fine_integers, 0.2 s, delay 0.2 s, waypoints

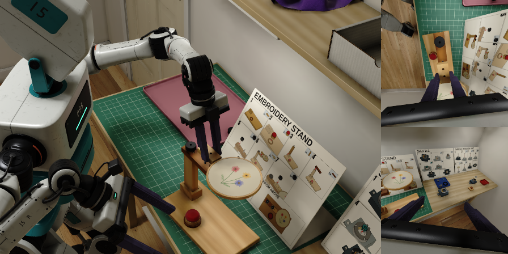R 461 -383 345, 76 7 -64, 9 -100 0, 128. L 525 -36 266, 17 -16 -97, 71 70 0, 31. Base. Camera 621 -1087 1275, -11 75 -65, 99 14 0
46132,-38268,34462,-28145,-1238,-13082,12800,52473,-3578,26589,11312,26902,-1286,3144,0,0,0

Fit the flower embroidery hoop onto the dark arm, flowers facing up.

46141,-38253,34416,-28143,-1236,-13080,12800,52403,-3500,26206,11280,26901,-1306,2170,1,2,3
